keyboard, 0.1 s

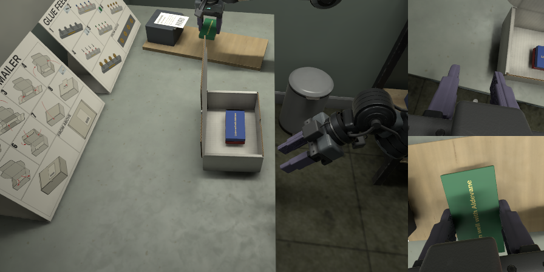R 18 699 1073, 1 99 16, 98 3 -22, 56. L 186 622 437, -64 76 2, 4 1 100, 42. Base. Camera 791, 0 78 63, 100 0 0

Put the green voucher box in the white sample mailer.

R> d10 r3 s27 q1 j2 x2
